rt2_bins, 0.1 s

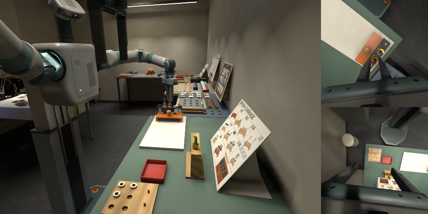R 463 -346 512, 0 0 -100, 0 100 0, 128. L 492 460 171, 0 0 -100, -73 68 0, 29. Base. Camera 698 -831 528, -20 93 -30, 98 20 -3

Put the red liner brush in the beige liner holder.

0 128 128 128 128 128 128 0 128 128 127 128 128 128 198 128 128 128
